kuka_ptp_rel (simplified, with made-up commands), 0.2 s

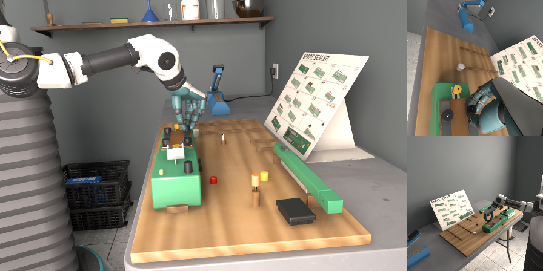R joints 10 32 92 49 -68 -30, 479 -364 93, 0 0 -100, 88 48 0, 9, tips 15 34 124, 24 59 125, 5 56 125, -10 40 60, -21 40 55. Torso joints 397. Base. Camera 121 -1201 315, 42 87 -27, 89 -45 -5

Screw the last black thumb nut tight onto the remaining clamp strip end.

PTP_REL {A1 -2.62, A2 -4.92, A3 3.69, A4 -17.62, A5 1.77, A6 20.93}
GRIP(0.0)
SET_ring({ring_x 0.1, ring_y 0.4, ring_z -1.3})
SET_little({little_x -0.2, little_y 0.6, little_z -1.3})
